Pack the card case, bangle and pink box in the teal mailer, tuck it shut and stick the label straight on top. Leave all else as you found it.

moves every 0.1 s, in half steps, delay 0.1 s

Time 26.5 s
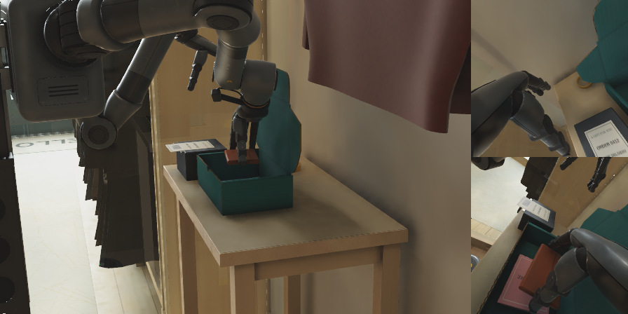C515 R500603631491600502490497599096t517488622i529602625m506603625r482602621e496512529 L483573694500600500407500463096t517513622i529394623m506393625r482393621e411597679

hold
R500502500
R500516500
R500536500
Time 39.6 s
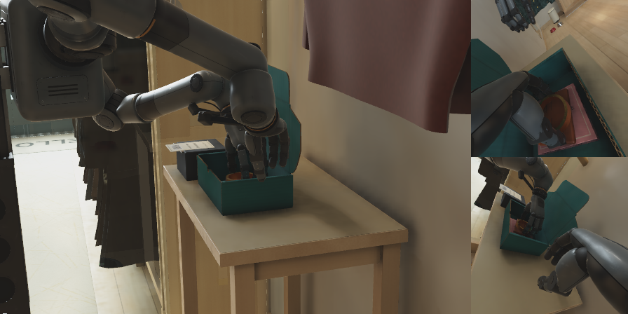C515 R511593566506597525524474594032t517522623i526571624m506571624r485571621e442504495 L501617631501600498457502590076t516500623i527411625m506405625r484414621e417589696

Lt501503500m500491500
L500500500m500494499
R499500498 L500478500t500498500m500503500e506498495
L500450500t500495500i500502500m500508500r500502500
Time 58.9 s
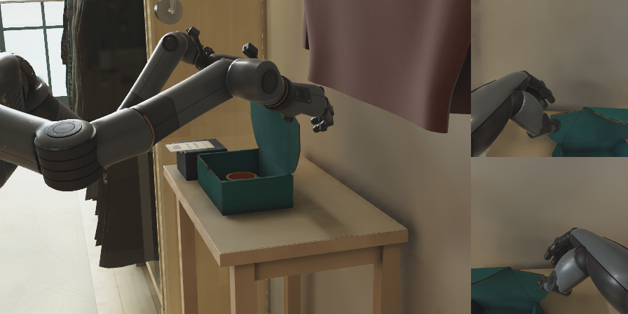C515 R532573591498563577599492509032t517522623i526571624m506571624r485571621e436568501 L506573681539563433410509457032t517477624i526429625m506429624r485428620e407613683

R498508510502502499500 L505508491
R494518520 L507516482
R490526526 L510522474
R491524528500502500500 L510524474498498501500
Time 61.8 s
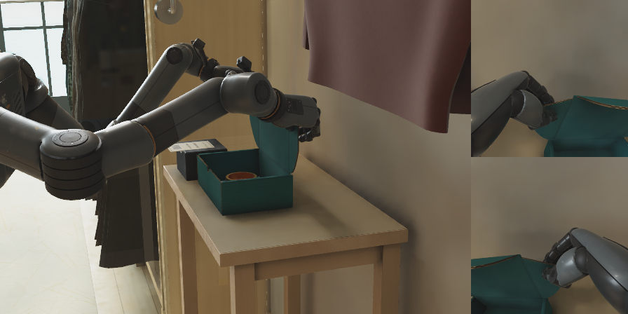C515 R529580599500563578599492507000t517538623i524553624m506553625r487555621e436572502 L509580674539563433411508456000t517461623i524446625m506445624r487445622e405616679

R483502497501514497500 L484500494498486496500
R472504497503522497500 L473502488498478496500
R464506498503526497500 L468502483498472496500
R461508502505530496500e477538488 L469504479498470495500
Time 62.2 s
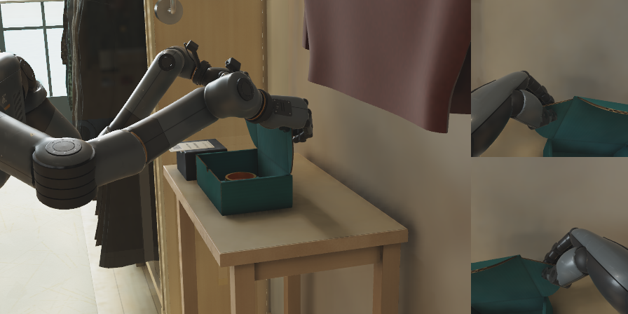C515 R526580598511562578599490494000t516538623i524553624m506553625r487555621e434575500 L505580672549562438417510445000t516461624i524447624m506445625r487445622e402620676

R459510507505532498500 L469506474497468493500t502487495r500505498e458528475
R460512514507532497500 L471508469497468493500e458524488
R460514518507532497500 L476510465496468495500e461520496
R464514523507532497500 L479510463496470495500e469514494
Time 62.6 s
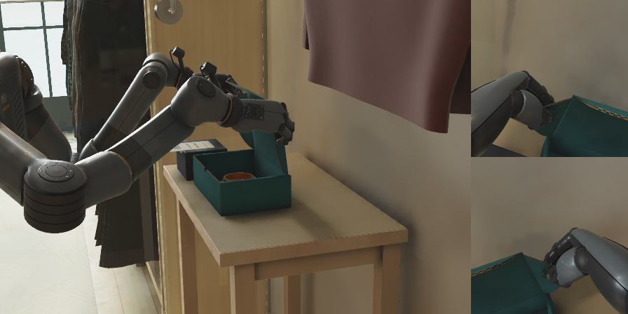C515 R518581598531558575595487470000t517539623i524554624m506553625r487553620e429584499 L499581669565558451434513426000t516460623i524445625m506445625r487446621e393626671

R467516524507532497500i499493497r500501500 L483512462495470494500e477514482
R470516526507530497500 L489512461495470494500e485512481
R476516528505530498500 L493514459495470494500t502489497r500501500e492504493
R480516529505528498500 L497514460496474495500e499500503
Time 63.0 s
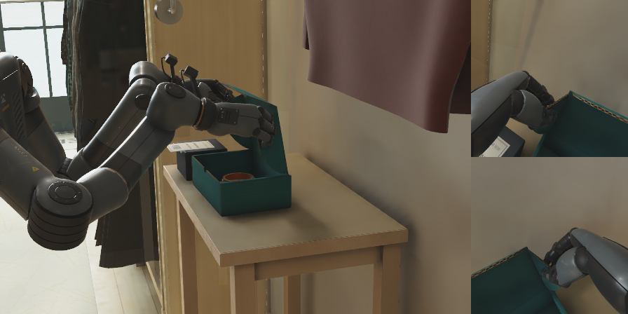C515 R512582601550553569584487448000t518538623i524556625m506552624r487554620e429593505 L495583664578553467454513412000t517460623i524442626m506446624r487449620e387628669

R481518531505526498500 L500514461496476495500e506496504
R485516531506520499500 L504514461496480495500t500490496e511498495
R487516530506514499500t498511496i499491497m500495498 L507514462498486495500
R486522522505506496500 L503518468499496494500t500489495i499515495r500501500
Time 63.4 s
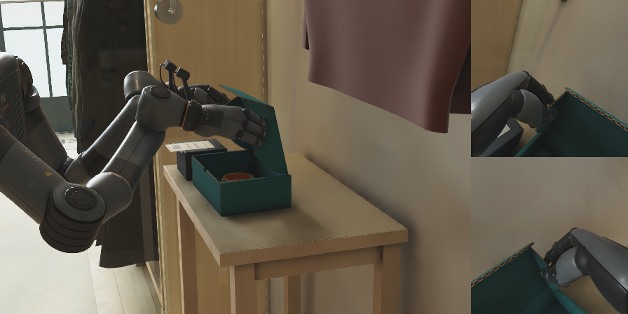C515 R508584605566547558571488430002t519538623i525560626m506554626r487554620e432600516 L494584659587547484476512404002t519458623i525438627m506442626r487449620e388628668

R484526514503498492500t497510497 L496522477501504493500
R478530510502494490500 L489528481502506490500
R478534510503494488500 L487532480503506488500e446514498
R479538507503494488500 L487536482503508488500e440514498
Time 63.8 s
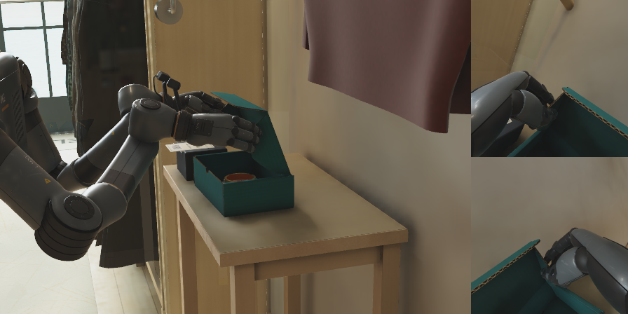C515 R505586604571541558568484428003t519538623i525562626m506555626r487554620e429602515 L491587657591540487479516404002t519458622i525437627m506442626r487450620e382630668

R480540509503492488500 L488540483503508488500
R481542511503492488500t497509496 L491542484503506488500
R483542512503492488500 L493542485504506489500
R488536508501492488500 L495538489502506490500
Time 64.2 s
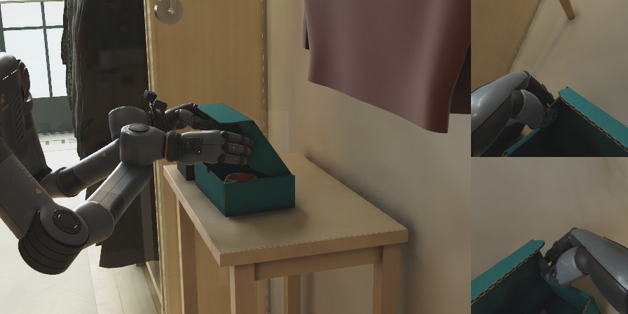C515 R501593603575530559565479427004t517538623i525562626m506554626r487554620e423607512 L486592655595530487480522404002t518458622i525437627m506442626r487450620e370632669

R488530503500494491500 L495534494503506492500
R492526501501494493500e474516492 L497532497502506495500
R496520500500494496500t499507498i499489497m500495498e475516494 L498526501501506497500
R498514501t500503499i500497499m500499499e484508494
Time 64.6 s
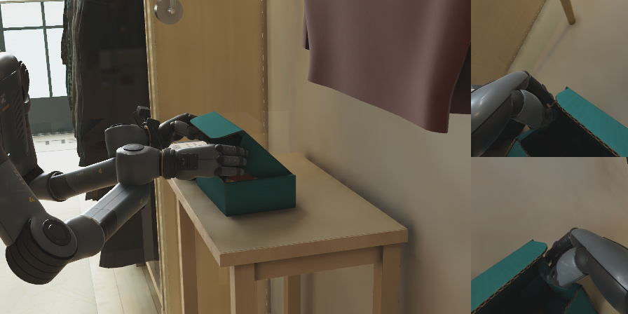C515 R499598602577523560564475428004t516537623i525561626m506554626r487554620e418610510 L484597655596523486481525405002t518459623i525438626m506443626r487450620e362632671

Rt501500500i500502500m500501500 L504512500
R501504506t501499500i500503500m500502500r500502500
Rt500498500i500502500m500502500r500503500
Rt500497500i500502500m500503500r500504500
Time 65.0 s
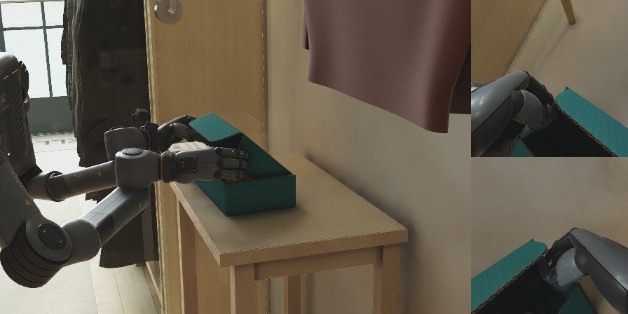C515 R498598602576523561565475429007t517536623i525565626m506555626r487555620e416611509 L484598656596523486480525405002t518460623i525439626m506443625r487450620e360632672

R503502503t500494500i500504500m500507500r499506500
R503502501t500490500i501507498m500513499r499509501
Rt500492500m500510499r499509501
Ri500502498
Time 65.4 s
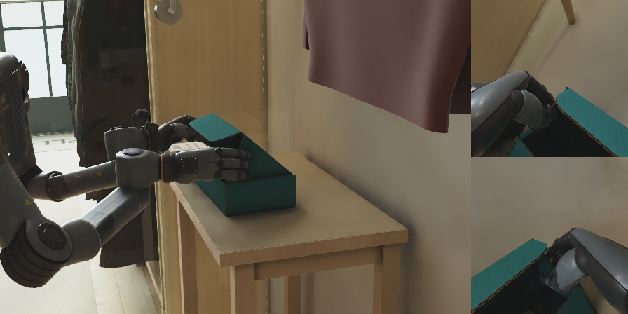C515 R499599602575524561566475429026t517527623i526572625m506567625r486565621e416611509 L484598656596523486480525405002t519460623i525439626m506444625r487450620e360632672

Rr500503500
Ri500498499
Ri500497500r500501500
Ri500496500e495506502
R502500499
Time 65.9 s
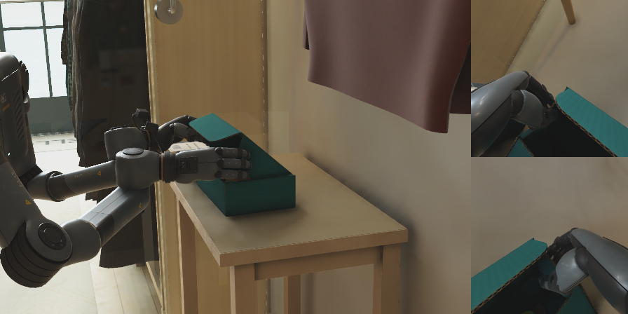C515 R499599602575524561566475429028t516525623i526572624m506568625r486568621e416611509 L484598656596523486480525405002t519460623i525439626m506444625r487450620e360632672

R503500497i500496500e487514506
R503500497i500495500e485516505
R503502497 L504508498
R499500494
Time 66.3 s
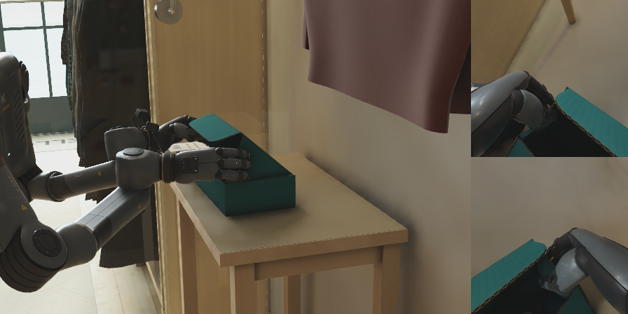C515 R499599601575524561566475429026t516525623i525569625m506568625r486568621e414613510 L484598656596523486480525405002t518460623i525439626m506444625r487450620e360632672

R482496488
R460490485
R452486480i500501500 L504508498
R455486472i500502500e474494466
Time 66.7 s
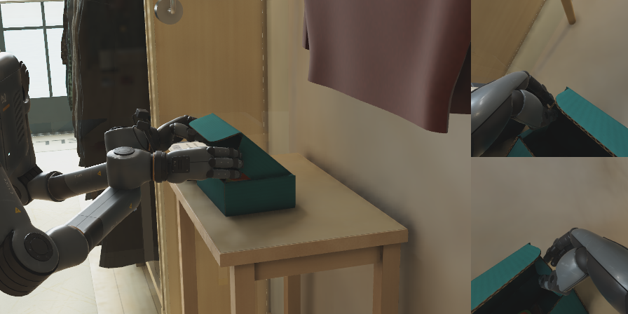C515 R493597599575524561566475429025t516525623i525567624m506568625r486568621e411614508 L484598656596523486480525405002t518460623i525439626m506444625r487450620e360632672

R477486453498498501500i500501500e473478449
R502486440496496502500e475462439
R521472458486488504500e498450446 Lt501487496i499513496m500504498r500501500
R529458487477480508500e523442459
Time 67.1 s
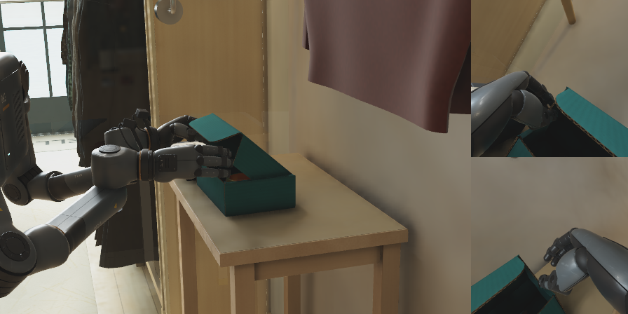C515 R490594589573526563568473432026t516525623i525568624m506568625r486568621e405610498 L484598655596523486480525405002t518460623i525439626m506444625r487450620e360632672

R532452503474476510500e539434469
R534450507472476510500e541428473
R534450507471476509500e539424478
R533452509473476508500e538420481
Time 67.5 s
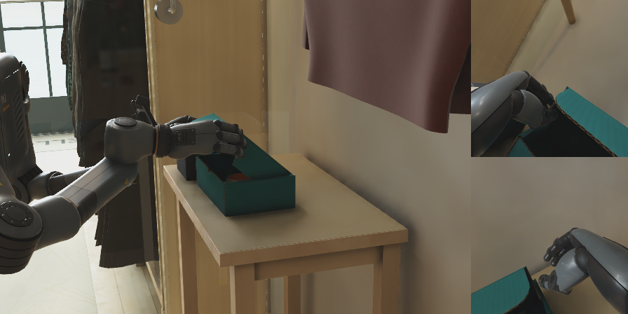C515 R496584589559544567580466451026t516525623i525568624m506568625r486568621e412596490 L484598655596523486480525405002t519460623i525439626m506444625r487451620e360632672

R533456514473476508500
R533460520473476508500
R534462527473474508500
R536468532473474508500
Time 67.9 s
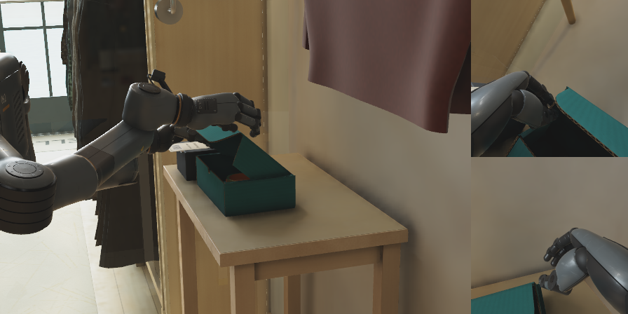C515 R503575594542562566590463477026t516525623i525568624m506568625r486568621e422576488 L484598655596523486480525405002t519459623i525439626m506444625r487451620e361632672

R536470541474474505500
R535476548474474505500
R533482555474472505500
R533488560475472503500 L504508498501502502500
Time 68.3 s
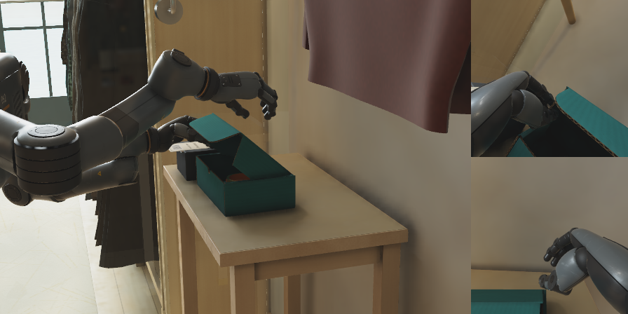C515 R509570604527576559594465503026t516525623i525568624m506568625r486568621e432565496 L484598655596523486480525405002t519459623i525439626m506444625r487451620e361632672

R533496564477472502500
R530504563477472502500e544462559
R528514562476470500500e540464559
R524520559476470500500
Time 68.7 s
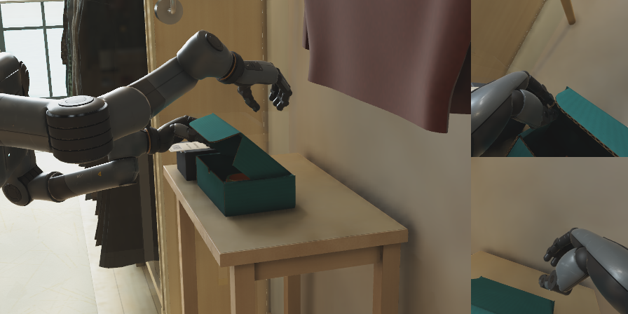C515 R514570615515585551591468526026t516525623i525568624m506568625r486568621e440559505 L484598655596523486480525405002t519459623i525439626m506444625r487451620e361632672

R521532556478470499500
R516540556478470499500
R515548553479470498500
R512552552479470498500
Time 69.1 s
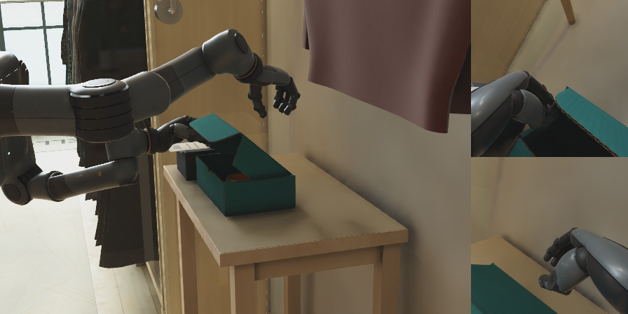C515 R518578628504593536581475554026t516525623i525568624m506568625r486568621e447554522 L484598655596523486480526405002t519459623i525439626m506444625r487451620e360631672

R510556548479470498500
R507556545480470496500
R506546537483474497500 Lt500487495m500503499r500501500
R505532526488482499500
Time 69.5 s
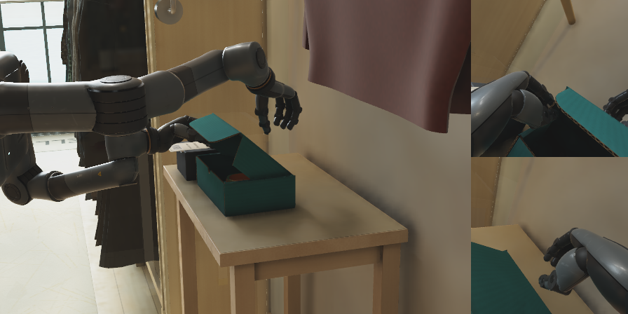C515 R519589637500597525568482571026t516525623i525568624m506568625r486568621e450556532 L484598655596523486480525405002t519459623i525439626m506444625r487451620e360631672

R504516514495490498500
R502506504
R500502500500500500500
hold
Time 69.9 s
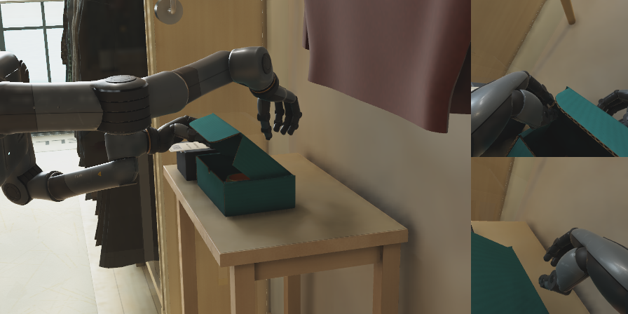C515 R520592639499598521563484576026t516525623i525568624m506568625r486568621e451556539 L484598655596523486480525405002t519459623i525438626m506444625r487452620e360631672

R500502500
R491512495500498500500
R482522488500496500500 Lt500490496i499510497m500502499
R479524487500494500500 Lt500497499i500504499m500501500
R480520489 Lt500501500i500499500m500499500r500499500
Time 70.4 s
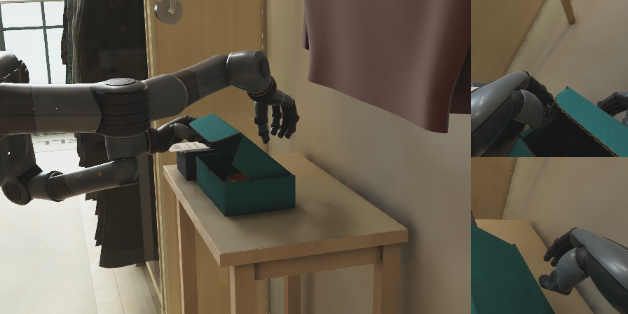C515 R517595638499598521561484577026t516525623i525568624m506568625r486568621e450558535 L484598655596523486480525405002t519459623i525438627m506443625r487452620e360631672

R487514495 L503506501t500501500i500499500m500498500r500498500
L503506503t500502500i500499500m500498500r500497500
L502504504t500502500i500498500m500497500r500497500
R498504501t501498501 L501502506t499506500i500496499m500495500r499493500
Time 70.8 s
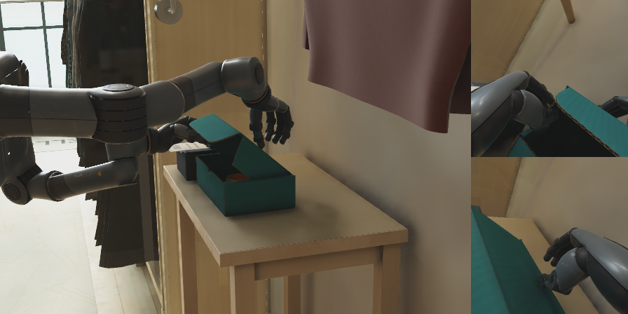C515 R515596636499598521560484578024t516527623i525568624m506568625r486568621e450559533 L484598655596523485479525405006t519461623i525436627m506442625r487450620e360631673

Rt501497501 L499500507t498514500i501492498m500490499r499485501
R498506501 L494500507t497517499m500490499r499487500
Rt501496501 L478494501t498512500i500496499
L459488492t499504500i500500499r499493500e472502501
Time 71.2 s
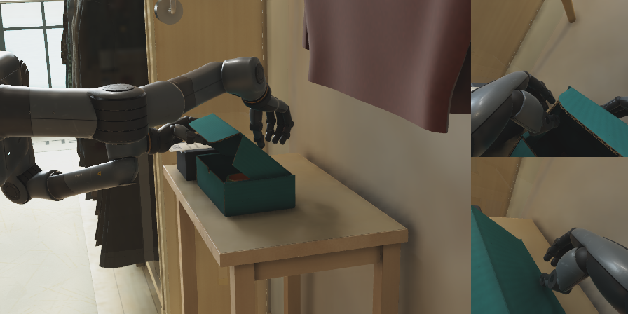C515 R515596636499598521560484578023t517528623i525568624m506568625r486568621e450559533 L483599657596524485479525406029t517476623i526429625m506431624r486436621e358631673

Rt501495501e499496498 L448484486t500499501i500501500e463500501
L442488482503498501500i500501500e458496499
Rt501494502 L440510468510498507500e453492499
R498504501502500499500 L439534451518500512500r500499500e452492500
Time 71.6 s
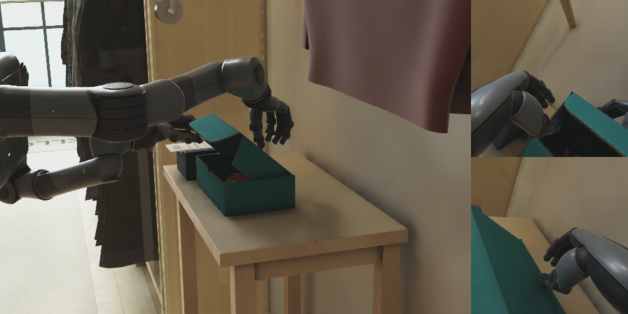C515 R515597636499598521560484578024t517527623i525568624m506568625r486568621e450558533 L473596654596524486479526406031t517477624i526429625m506430624r485431621e351630673

Rt500495501 L435546439524500515500e453490497
R499504498 L433546434525502517500e456490494
L439536433528502518500e468494488
L449520435531502519500
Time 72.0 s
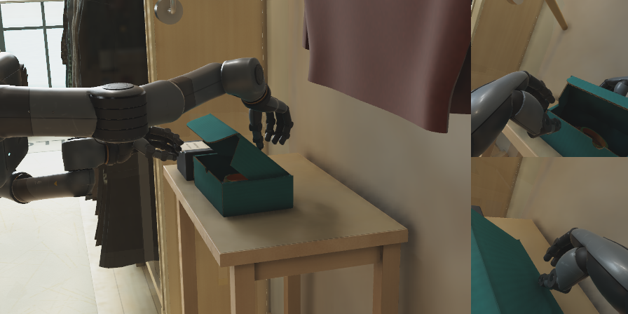C515 R515597637499598521560483578025t517526624i525568624m506568625r486568621e450559532 L457606641592538492475540412031t517477624i526430625m506430624r485430621e340628672

L468494438533504520500
L488470444533506520500
Rt499496500 L508444450532508518500e552524446
L522426457532508517500e596526459
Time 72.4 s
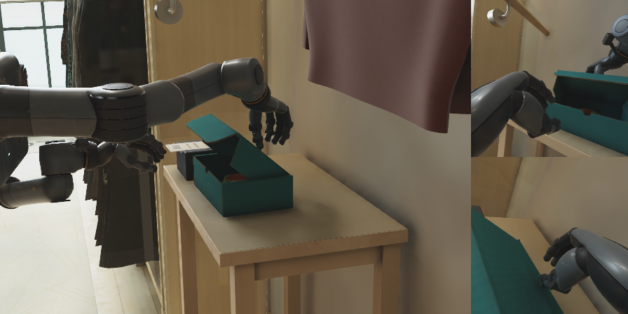C515 R514597637499598521560483578026t517526624i525568624m506568625r486568621e450559532 L452605630586550499468554422031t517477624i526430625m506430624r485430621e341630665

L534416463533510516500e635520474
L539418469533512516500e656504485
L540432476532512517500e646490494
L539444480532512517500e618480495
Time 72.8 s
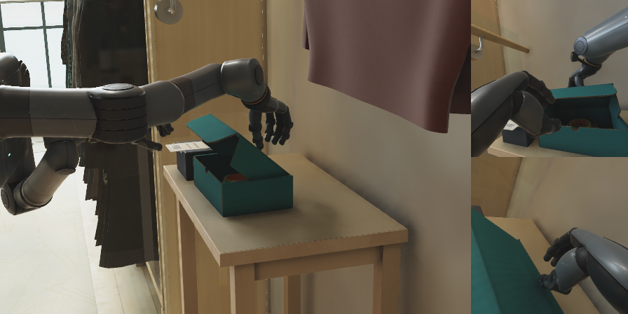C515 R514597637499598521560484578026t517525624i525568624m506568625r486568621e450559532 L458589622580560507456566439031t517477624i526430625m506430624r485430621e367634659

L539466489532514517500e587478507
L536486497531516515500e566478525
L536500502531516515500e543484533
L533510505528516514500e522488530
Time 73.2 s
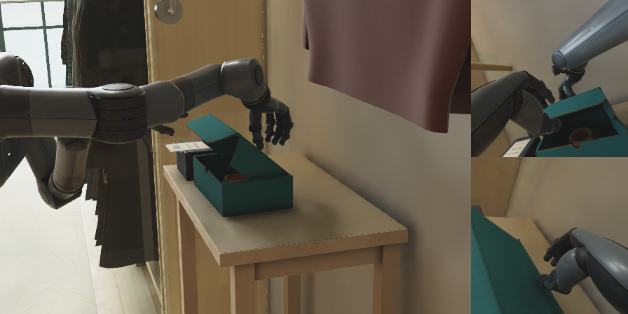C515 R514597636499598521560483578025t517526623i525568624m506568625r486568621e450559532 L466581619573567514442572461031t517477624i526430625m506430624r485430621e388630660

L528514505523514512500
L520510504517510508500
L510504502510506502500
L503502501
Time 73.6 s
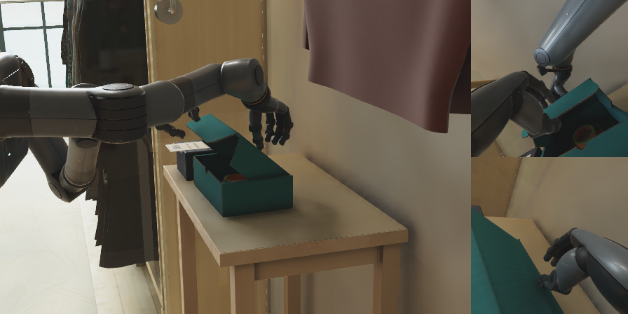C515 R514597637499598521560484578026t517525623i525568624m506568625r486568621e450559532 L472583621569570519433571480031t517477624i526430625m506430624r485430621e392627665

hold
hold
L502516499
L502530499500498500500
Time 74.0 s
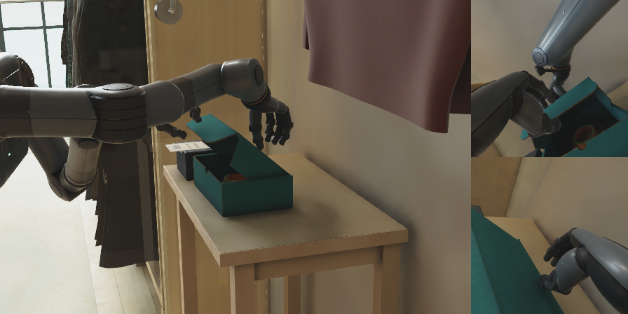C515 R514597637499598521560484578026t517525623i525568624m506568625r486568621e450559532 L472583621569570519433572481031t517477624i526430625m506430624r485430621e392627666

L504534500501498497500
L506532499
L510528502502500495500
L512526503501500493500
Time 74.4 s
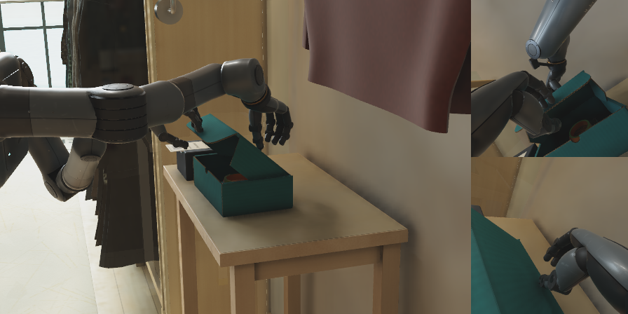C515 R514597637499598521560484578026t517525623i525568624m506568625r486568621e450559532 L473590621570569521434573481031t517477624i526430625m506429624r485430621e388628669

L518524505501500493500
L520522506503500492500
L520520506502500490500m500500501
L521520508502500490500
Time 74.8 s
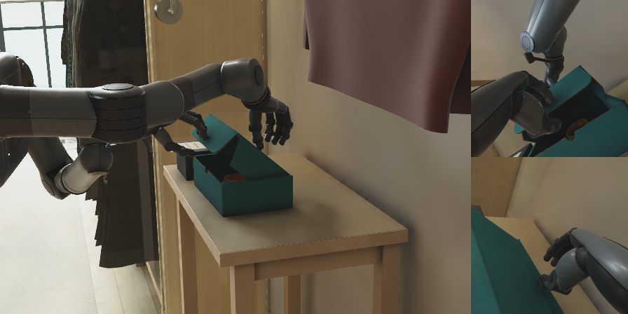C515 R514597637499598521560484578026t517525623i525568624m506568625r486568621e450559532 L476594622574564522439577482030t517477624i526430625m506431624r485430621e385628673

Rt500496501 L524516509503502492500m500499501
L524512509503500492500m500498501
L516508506
L508504503
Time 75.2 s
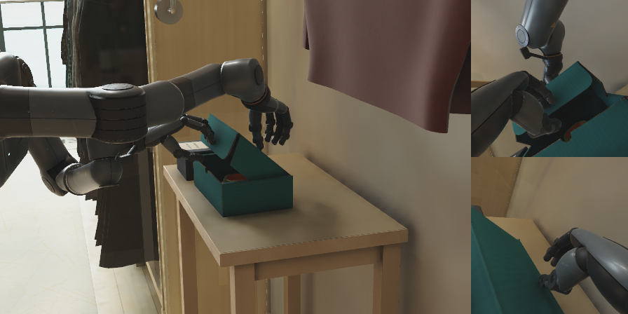C515 R514597636499598521560484578025t517526624i525568624m506568625r486568621e450559532 L481598624578558523444582484029t517477624i526431624m506431624r485430621e385627677

Lm500497501
Li500498501
L503502501
R497504499 L496512500i500498501
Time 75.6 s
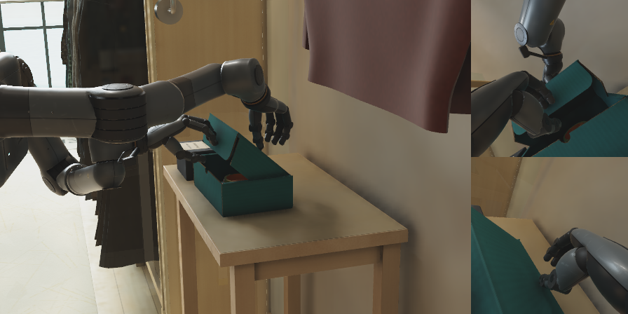C515 R514597636499598521560484578025t517526624i525568624m506568625r486568621e450559532 L482598624578558523445582484029t517477624i526431624m506431625r485430621e385627677

R495508498 L490522498500502500500
R493508499t501495501 L489528496i500499500e488498512
R493508499 L492528497500500500500
R492510497 L495528498
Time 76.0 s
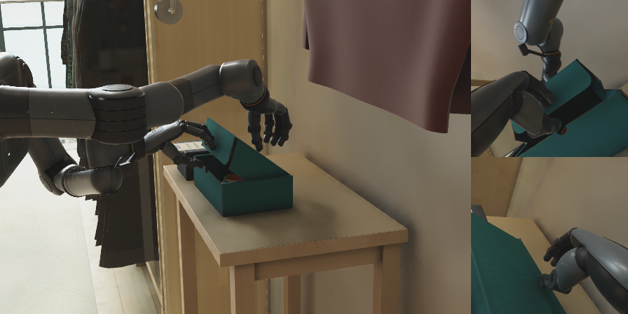C515 R514598636499598521560484578025t516526624i525568624m506568625r486568621e450559531 L480601623579557522445582484031t517477624i526429625m506429625r485430621e382627678

R492510497t501494500 L495526498
R493510499 L496526500
R493510499 L497526499m500500499
R493510499t501494501 L497522499i500501500
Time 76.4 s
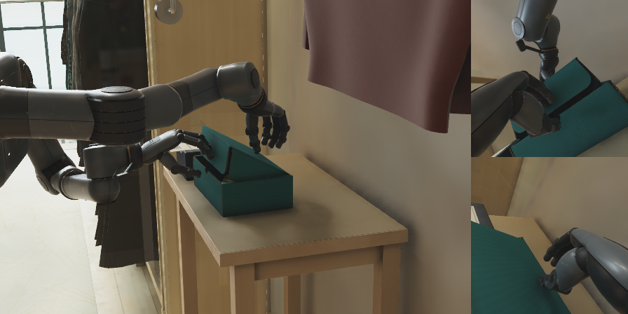C515 R512599636499598521560483578025t516526623i525568624m506568625r486568621e450560530 L478607623579557523445582484031t517477624i526429625m506429625r485430621e380627679

R493512499 L497516499
R495512498 L495508498m500501500
R493512499 L492502497i500499500
R493516499t502493502 L492500497
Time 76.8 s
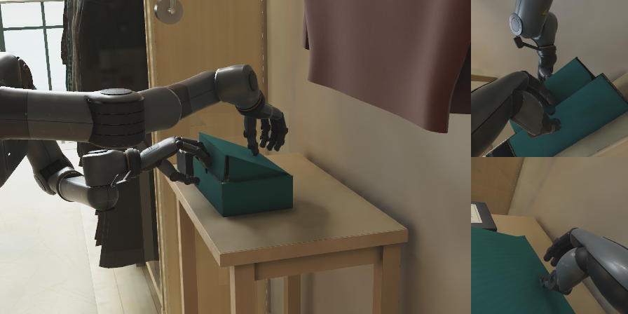C515 R511600635499598521560483578024t516527623i525568624m506568625r486568621e449560529 L477610622579557523445582484029t517477624i525432625m506430624r485430621e378627680

R493518499t502492502 L490500498i500497500
R495518498 L475492494i500499500
R493520499t501492501 L462478489500498500500
R493520499t500492501 L459454492504494498500e502506484
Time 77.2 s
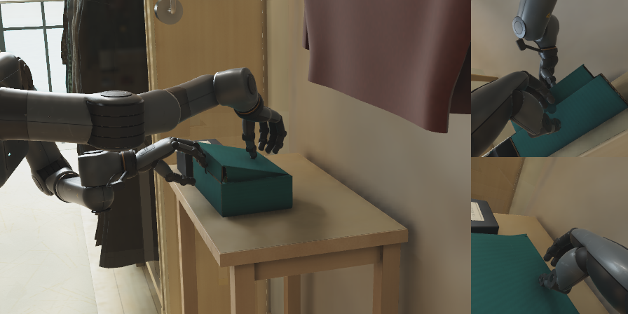C515 R511602635499598521560483578025t518526624i525568624m506568625r486568621e449561528 L474610622579557523445582484031t517477624i526429625m506430624r485430621e377628679

R495520498 L465430500508490499500e516506477
R497520497 L470412507508488499500e526506469
R497522499 L472402510508488499500e533504461
R497518499 L476398515505490498500e539500461
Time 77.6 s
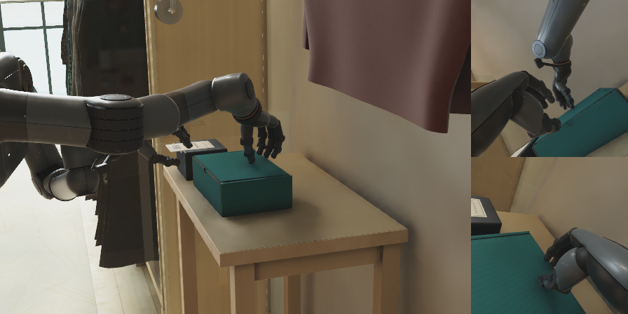C515 R509605635499598521560484578026t518525624i525568624m506568625r486568621e449563528 L466596621578555530447583484030t517477624i526429625m506430624r485430621e379629675

R497516499t499498500i500498500m500498500r500498500 L482398523505492498500e545496463
R499498498498498501500t500502500i500499500m500499500 L493404538506492499500e546492471
R502476495498494501500t500507498i500497499m500498499 L503410551504492500500e547488479
R506460480497484497500t501512497i500495499m500497499 L517420563504494498500e541484495
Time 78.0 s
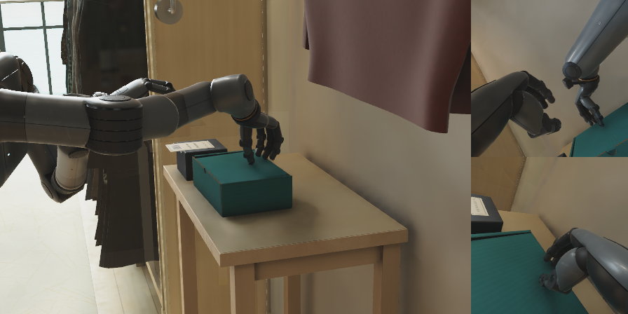C515 R509605635499598520560484579023t517527623i525567624m506567625r486567621e449562528 L462574627576553537449584485030t517477624i526429625m506430624r485430621e388629667

R509456461494474496500m500497499 L526428572e536484508
R511460447491466495500t499495502i500502501m500500501 L534438581502498499500e528484518
R512460440491464495500 L543448586502498499500
R514458434491462495500 L548458588
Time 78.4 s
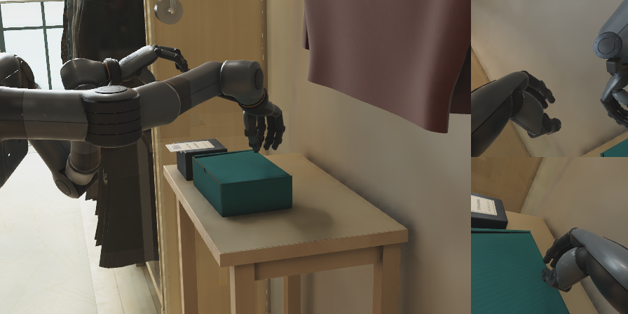C515 R511597627498599516545486588011t518536621i525563624m506565624r486566621e449558525 L467558642575553540449585485030t517477624i526429625m506430624r485430621e396625667

R514456433491464495500 L549466590501498497500
R513456435491464495500 L549474594
R511464442491466495500 L545486596
R508478464492472497500 L530516592502498499500e458506543
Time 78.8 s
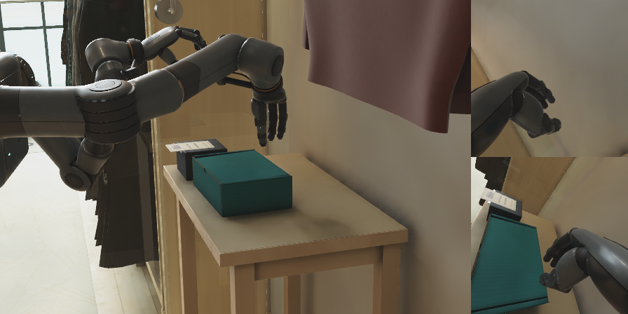C515 R513588613499600510519491598021t516528624i525566625m506566625r486566621e448556523 L477550661575552541449585485030t517477624i526429625m506430624r485430621e398622673

R504490485495480498500 L510548581
R502496499496490500500 L482574552502496499500
L459590521502496499500
R499498498500500500500 L447594495502496499500
